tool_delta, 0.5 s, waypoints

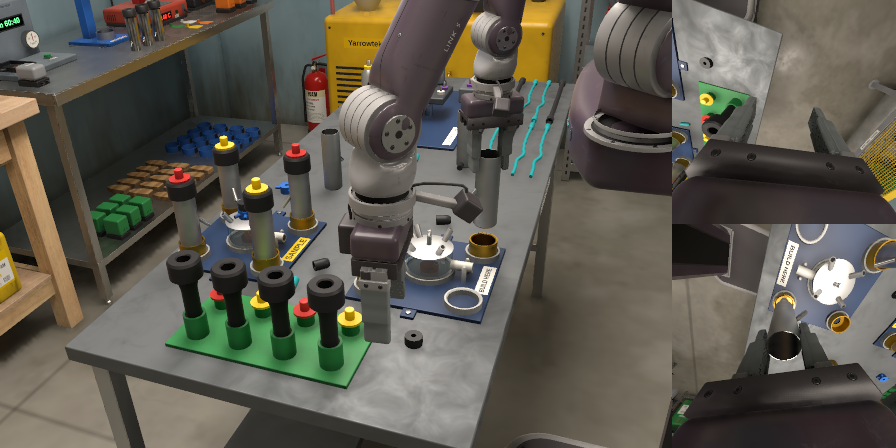R 239 481 1064, 0 100 1, -99 0 -13, 42. L 29 451 609, 0 100 0, -27 0 -96, 74. Base. Camera 681, -3 48 87, 100 6 0

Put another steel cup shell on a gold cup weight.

R503502502500500500494 L500499500 B500500500
